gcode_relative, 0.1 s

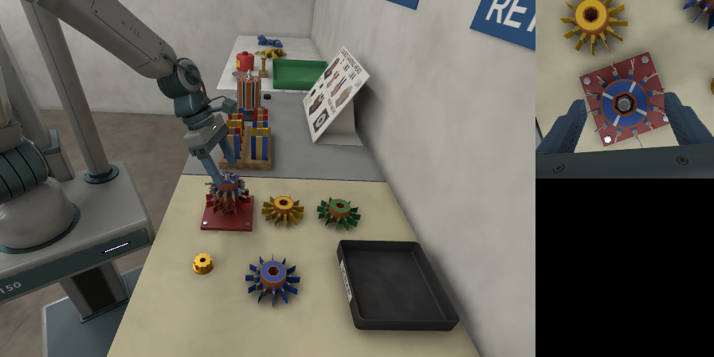R 195 406 146, 30 26 -92, 67 -75 1, 76. Base. Camera 717 172 551, -66 45 -60, 54 84 4

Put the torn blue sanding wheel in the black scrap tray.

G91 G1 X0.1 Y0.0 Z-7.9
